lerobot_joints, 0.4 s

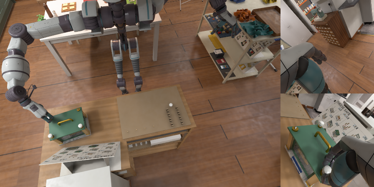R joints 120 83 -110 90 117 -50 -47, 655 -571 184, -1 -1 -100, 74 67 -1, 21, tips 21 36 154, 34 77 155, 9 77 155. L joints 88 136 -63 128 74 -72 69, 267 739 409, 0 1 -100, -38 -92 -1, 119, tips 22 14 152, 30 -130 154, 6 -130 154. Torso joints 490. Base. Camera 1173 57 1210, -52 3 -86, 12 99 -4
{"right_j1.pos": 119.9, "right_j2.pos": 82.7, "right_j3.pos": -109.9, "right_j4.pos": 90.3, "right_j5.pos": 117.1, "right_j6.pos": -50.1, "right_j7.pos": -46.8, "right_grip.pos": 17, "right_thumb_x.pos": 21.2, "right_thumb_y.pos": 36.1, "right_thumb_z.pos": 153.8, "right_index_x.pos": 33.6, "right_index_y.pos": 77.4, "right_index_z.pos": 154.9, "right_middle_x.pos": 8.7, "right_middle_y.pos": 77.1, "right_middle_z.pos": 155.5, "left_j1.pos": 88.3, "left_j2.pos": 136.1, "left_j3.pos": -63.4, "left_j4.pos": 127.8, "left_j5.pos": 74.2, "left_j6.pos": -72.0, "left_j7.pos": 69.2, "left_grip.pos": 100, "left_thumb_x.pos": 21.5, "left_thumb_y.pos": 13.6, "left_thumb_z.pos": 151.9, "left_index_x.pos": 29.9, "left_index_y.pos": -129.6, "left_index_z.pos": 153.6, "left_middle_x.pos": 5.8, "left_middle_y.pos": -130.1, "left_middle_z.pos": 154.5, "t1.pos": 489.6, "forward.pos": 0.0, "left.pos": 0.0, "turn_left.pos": 0.0}

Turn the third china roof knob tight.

{"right_j1.pos": 120.4, "right_j2.pos": 85.9, "right_j3.pos": -110.0, "right_j4.pos": 97.7, "right_j5.pos": 97.9, "right_j6.pos": -43.0, "right_j7.pos": -14.9, "right_grip.pos": 2, "right_thumb_x.pos": 24.3, "right_thumb_y.pos": 60.6, "right_thumb_z.pos": 145.8, "right_index_x.pos": 32.2, "right_index_y.pos": 66.5, "right_index_z.pos": 150.9, "right_middle_x.pos": 8.1, "right_middle_y.pos": 63.9, "right_middle_z.pos": 149.7, "left_j1.pos": 88.3, "left_j2.pos": 136.1, "left_j3.pos": -63.4, "left_j4.pos": 127.8, "left_j5.pos": 74.2, "left_j6.pos": -72.0, "left_j7.pos": 69.2, "left_grip.pos": 100, "left_thumb_x.pos": 21.5, "left_thumb_y.pos": 13.6, "left_thumb_z.pos": 151.9, "left_index_x.pos": 29.9, "left_index_y.pos": -129.6, "left_index_z.pos": 153.6, "left_middle_x.pos": 5.8, "left_middle_y.pos": -130.1, "left_middle_z.pos": 154.5, "t1.pos": 489.6, "forward.pos": 0.0, "left.pos": 0.0, "turn_left.pos": 0.0}
